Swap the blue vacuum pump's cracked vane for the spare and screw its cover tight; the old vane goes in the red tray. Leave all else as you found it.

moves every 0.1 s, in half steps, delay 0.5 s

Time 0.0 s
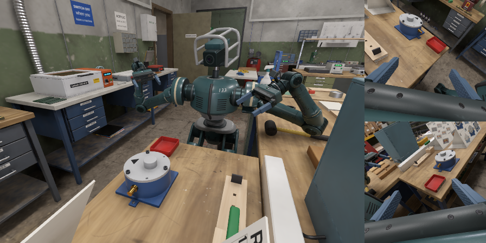C525 R457551473545534417411513457110e427604543 L565562416416551482475493596110e661590437

hold
R500496500 L500496500
R500488500e500488500 L500488500e500488500
R500476500e502476499 L500476500e501476502
R500466500e502466499 L500466500e501466502
R500456500e498456501 L500456500e499458498
R500448500e496446501 L500448500e499450496
R500448500e496448501 L500448500e499450496
R500456500e500456500 L500456500e499456498
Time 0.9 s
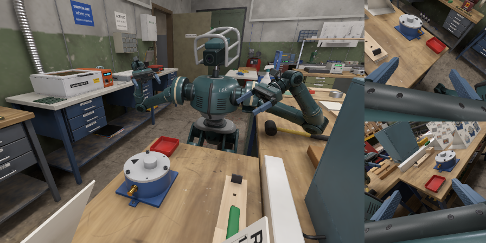C525 R457549473545534417411513457110e427603543 L565560416416551482475492596110e661589437

R500456500e500458500 L500458500e500456500
R500460500e502460499 L500460500e501458502
R500460500e502460499 L500460500e501458502
R500456500e500456500 L500456500e499456498
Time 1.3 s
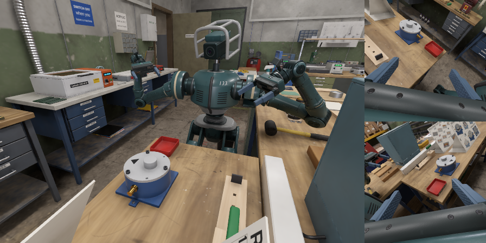C525 R457539473545534417411513457110e426593543 L565550416416551482475493596110e661580436

R500456500e498456501 L500454500e499456498
R500460500e500462500 L500460500e500460500
R500462500e502464499 L500464500e501462502
R500460500e500460500 L500460500e500460500
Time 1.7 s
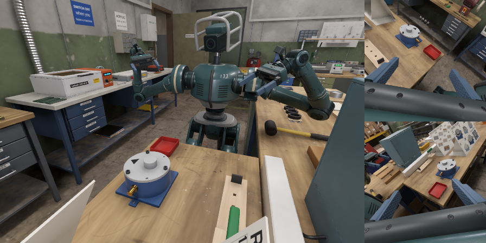C525 R457530473545534417411513457110e426583543 L566540416416551482475493596110e661570436

R500460500e500460500 L500458500e499458498
R500462500e501462502 L500462500e500460500
R500462500e501462502 L500462500e500462500
R500462500e502464499 L500462500e500462500
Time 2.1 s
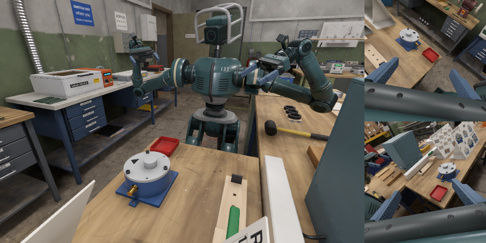C525 R457520473545534417411513457110e426574543 L566531416416551482475493596110e661561436

R500470500e506470498 L500470500e501468504
R500482500e507482500 L500482500e502480506
hold
hold
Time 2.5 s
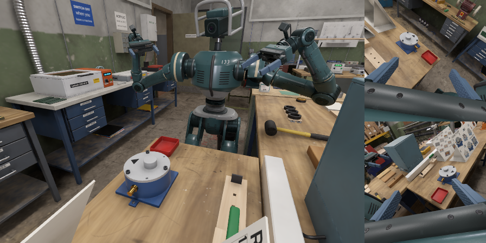C525 R457512473545534417411513457110e426565543 L565522416416551482475492596110e661552436

hold
hold
L500498500
E500503
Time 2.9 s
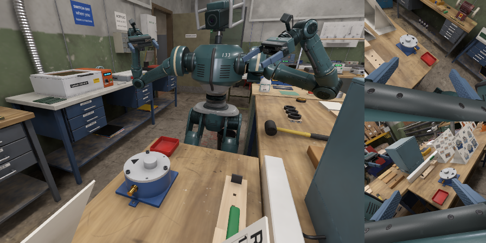C525 R457506473545534417411513457110e427559543 L566517416416551482475492596110e661545437

E500522
E500552
E500584
E500603
E500603
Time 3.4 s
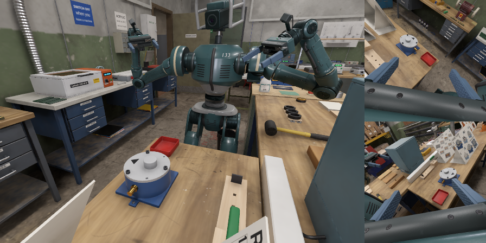C525 R457506473545534417411513457110e427559543 L565517416416551482475493596110e661545437

E500581
hold
hold
hold
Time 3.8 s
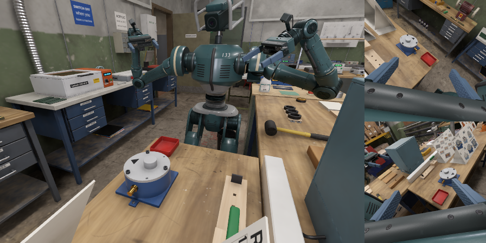C525 R457506473545534417411513457110e427559543 L565517416416551482475493596110e661545437

hold
hold
hold
hold
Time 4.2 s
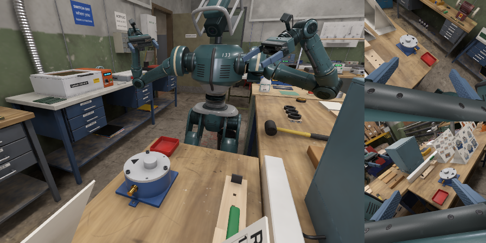C525 R457506473545534417411513457110e427559543 L565517416416551482475493596110e661545437

hold
B500498502
B500496505
B499493508
B499491511
B499488514
B499486516
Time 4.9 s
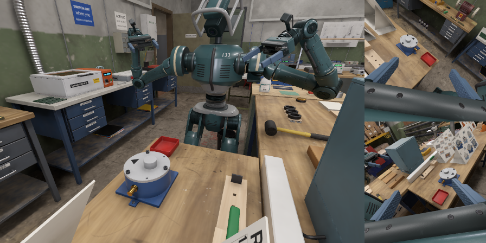C525 R457506473545534417411513457110e427559543 L565517416416551482475493596110e661545437

B499483519
B499481522
B499479524
B499477526
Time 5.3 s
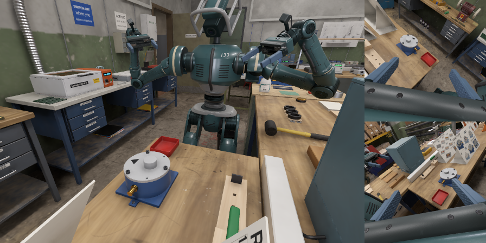C525 R455506472547534418412513455110e424559541 L565517418416551480473493596110e660545440

B499475529
B499473532
B498471533
B498470535
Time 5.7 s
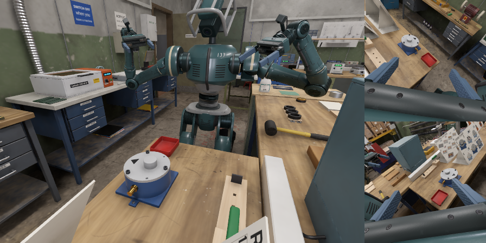C525 R451506469551534421415513450110e416559537 L564517421417551475467493594110e658545449

B499468537
B499467539
B498465540
B498464542
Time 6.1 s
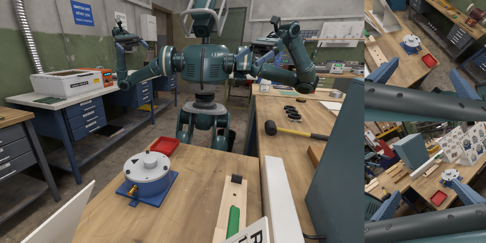C525 R445506465558534426419513442110e404559529 L562517426420551468459493591110e653545463

B499463543
B499462544
B499461545
B498461546
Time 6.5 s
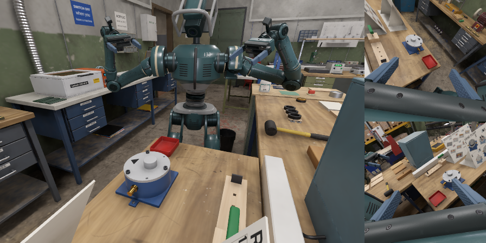C525 R439506458566534433426513434110e391559517 L559517433424551460449493586110e645545479

B498460546
B498460546
B499460547
B499460547
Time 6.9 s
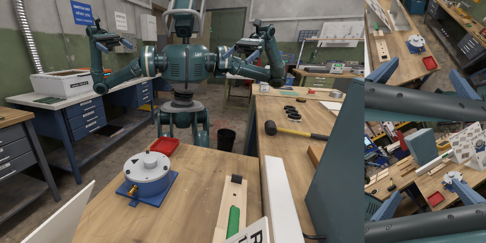C525 R432506449574534442435513425110e377559502 L554517440430551450439493579110e634545497

B499460546
B498460546
B498460546
B498461545
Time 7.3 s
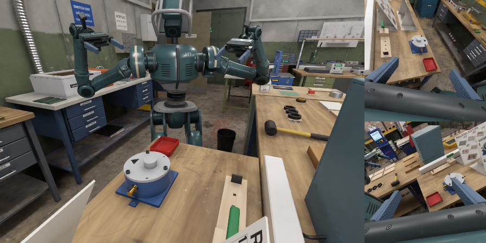C525 R425506439582534453447513416110e364559483 L548517448438551441428493569110e619545515

B499462543
B499464542
B499465542
B498466541
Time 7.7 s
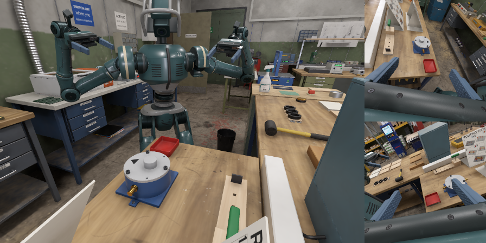C525 R421506428587534465459513410110e353559463 L541517453447551432419493558110e602545530

B498466539
B498468536
B499470534
B499472533
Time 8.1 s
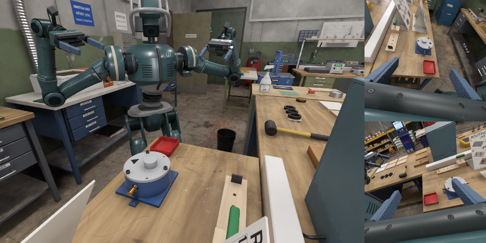C525 R418506417591534477471513405110e346559443 L534517458456551426412493547110e583545543

B499473531
B499475529
B499478526
B499480524
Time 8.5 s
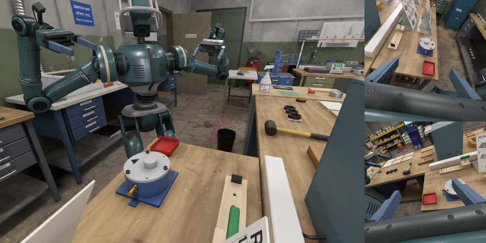C525 R416506407593534488483513402110e343559424 L526517462465551421407493536110e566545551

B498482521
B499484518
B499486515
B499489513
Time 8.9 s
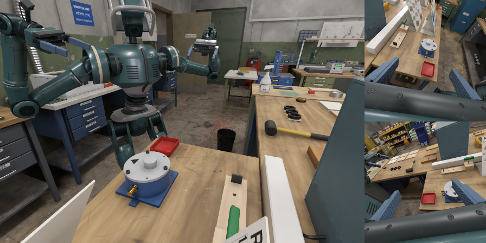C525 R416506399594534497492513401110e341559409 L521517464473551418404493527110e551545557

B499491511
B500494508
B500496504
hold
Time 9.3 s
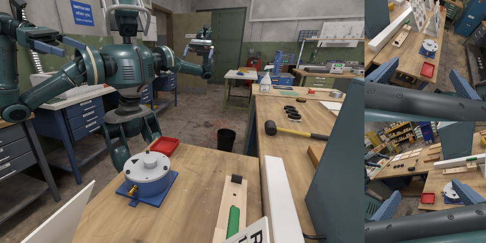C525 R417506393594534503499513401110e341559398 L516517465478551417402493521110e541545560

B500498503
B501494507
B501490512
B502486517
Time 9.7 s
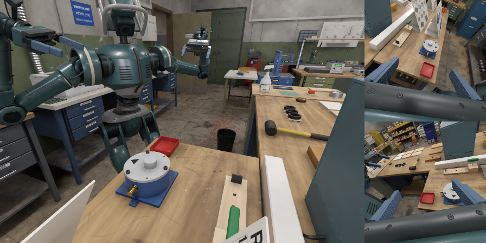C525 R417506391594534506502513401110e341559393 L514517466481551416402493518110e536545561

B502482521
B503478525
B503475529
B504472533
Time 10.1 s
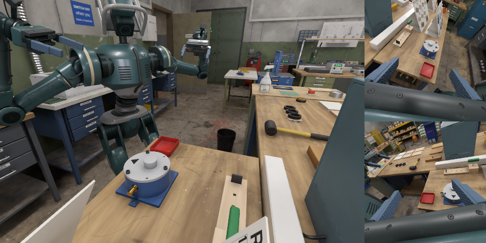C525 R418506390594534507503513401110e342559391 L514517466482551416402493516110e534545561

B505469536
B505467538
B505466540
B505464542
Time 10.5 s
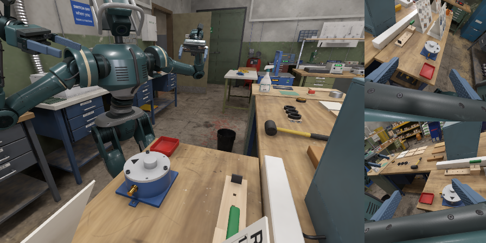C525 R419506384593534513509513401110e343559380 L511517465487551415401493510110e525545562

B506463544
B506462545
B506462545
B506462544
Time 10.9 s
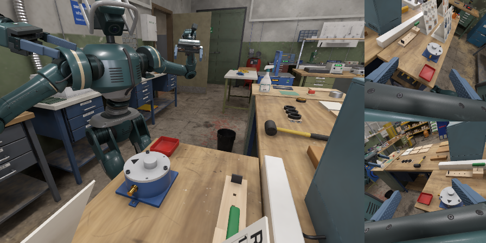C525 R424506373591534523520513403110e348559362 L506517464496551414400493500110e510545562

B506463543
B505465542
B505466541
B505468539
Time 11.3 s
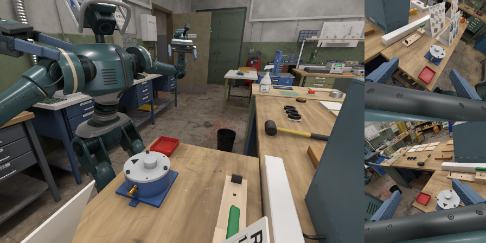C525 R430506361587534535532513406110e357559340 L500517462508551414401493487110e491545560

B505470535
B504473532
B503475529
B503479525
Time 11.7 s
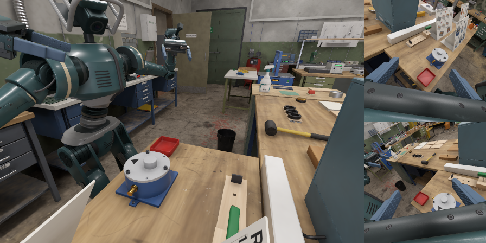C525 R439506350582534546544513411110e369559320 L494517460519551416404493474110e473545555

B502483520
B502486516
B501490511
B501494507
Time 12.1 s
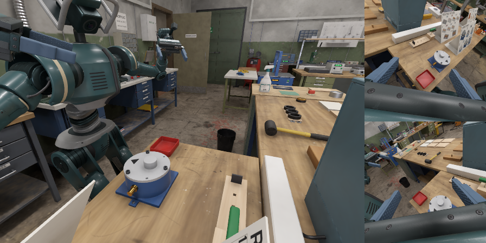C525 R447506342577534555554513417110e381559304 L490517457528551419407493463110e458545549

hold
hold
hold
hold
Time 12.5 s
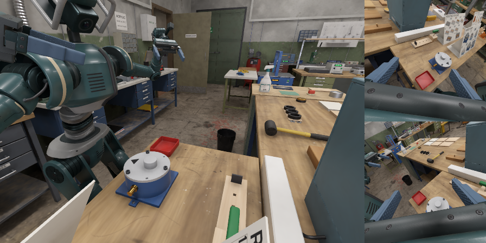C525 R452506338573534560559513420110e389559296 L488517455533551421410493457110e449545545

hold
R524500500514486503486
R551498502531472506500
R577498497543468508500
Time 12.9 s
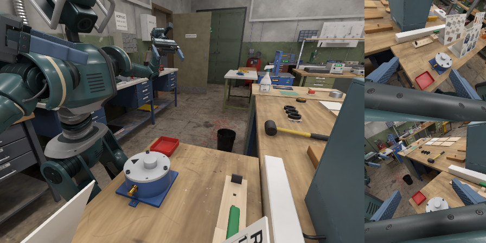C525 R453506337572534561560513421110e390559294 L487517455534551421410493456110e448545544

R593498495549470507500
R602500493545476509500
R604504488538484512500
R602508484531494515500
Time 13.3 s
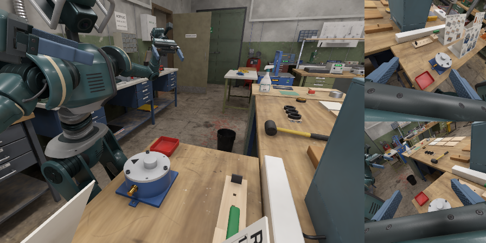C525 R456506337567530568565519427102e390559294 L487517455534551421410493456110e448545544

R598510480523504518500
R594514477512508523500
R590520476505508526500e565480500
R589528475499512533500e577492508
